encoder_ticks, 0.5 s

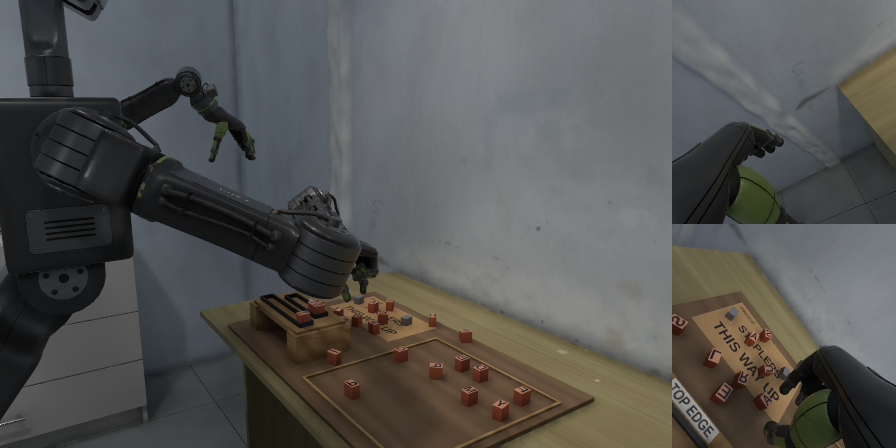R joints 60 34 -75 106 30 -73 53, 524 -91 108, 9 -9 -99, 96 28 6, 20, tips 15 23 125, 15 71 126, 6 43 74, -10 40 66, -21 39 59. L joints 84 79 -56 106 77 -85 29, 462 419 354, -1 0 -100, -100 -9 1, 96, tips 15 12 123, 21 -106 124, 4 -106 125, -13 -107 122, -28 -104 102. Torso joints 407. Base. Camera -33 -952 462, 50 84 -20, 86 -52 -1
2734,2439,1196,3254,2389,1212,2655,20,15,23,125,15,71,126,6,43,74,-10,40,66,-21,39,59,3001,2950,1406,3254,2929,1080,2384,96,15,12,123,21,-106,124,4,-106,125,-13,-107,122,-28,-104,102,407,0,0,2048

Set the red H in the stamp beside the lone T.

2809,2374,1137,2883,2595,1548,2165,20,15,22,125,15,71,126,6,43,75,-10,40,66,-21,39,59,3000,2952,1406,3256,2930,1081,2384,96,15,12,123,21,-106,124,4,-106,125,-13,-107,122,-28,-104,102,408,0,0,2048
